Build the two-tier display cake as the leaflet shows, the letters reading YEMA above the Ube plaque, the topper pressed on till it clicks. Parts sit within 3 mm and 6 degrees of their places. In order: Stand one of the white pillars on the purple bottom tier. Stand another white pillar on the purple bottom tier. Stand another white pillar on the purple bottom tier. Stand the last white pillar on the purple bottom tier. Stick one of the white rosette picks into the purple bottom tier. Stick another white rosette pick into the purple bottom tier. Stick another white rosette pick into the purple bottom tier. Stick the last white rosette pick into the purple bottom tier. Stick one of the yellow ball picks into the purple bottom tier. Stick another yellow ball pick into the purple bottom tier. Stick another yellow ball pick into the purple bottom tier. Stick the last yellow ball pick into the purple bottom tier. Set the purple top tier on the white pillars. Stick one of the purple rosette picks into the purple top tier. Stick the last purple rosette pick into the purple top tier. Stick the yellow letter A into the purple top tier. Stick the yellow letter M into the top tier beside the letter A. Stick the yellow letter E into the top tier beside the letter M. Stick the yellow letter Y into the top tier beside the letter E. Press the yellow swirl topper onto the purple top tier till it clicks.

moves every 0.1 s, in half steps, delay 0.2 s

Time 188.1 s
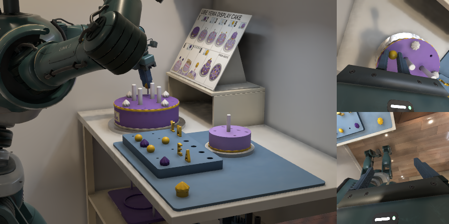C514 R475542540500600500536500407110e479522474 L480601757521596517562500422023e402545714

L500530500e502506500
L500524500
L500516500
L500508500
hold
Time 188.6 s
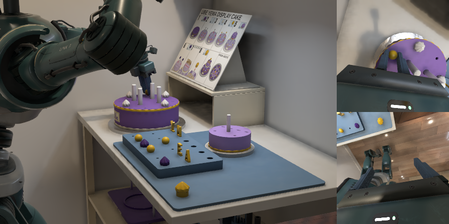C514 R475541540500600500536500407110e479522474 L480608757522596517562500422023e402546714

hold
L500504500500500500516
hold
hold
hold
hold
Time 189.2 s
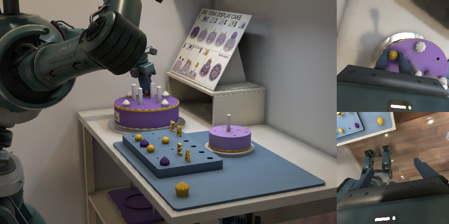C514 R475542540500600500536500407110e479522474 L480608757522596517562500422033e402547714

hold
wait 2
L500484500
L500464498
L499442492
L500426482500502502500
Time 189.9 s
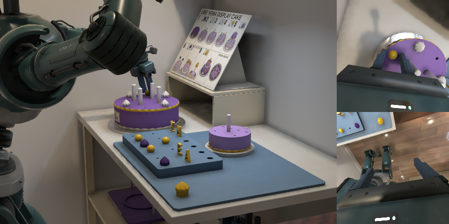C514 R475542540500600500536500407110e479522474 L480606757522596517562500422039e401546714

L499422458500506502500
L498426434498510500500
L497450414498512500500
L498474400500512500500
L497492392500514500500e476494501
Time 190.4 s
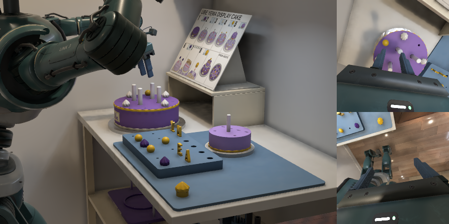C514 R475542540500600500536500407110e479522474 L479587745523596516558500418039e397541715

L496506390498516500500e482494500
L496516390498514500500
L497524392498514502500
L497530394498514502500
L497536394498514500500
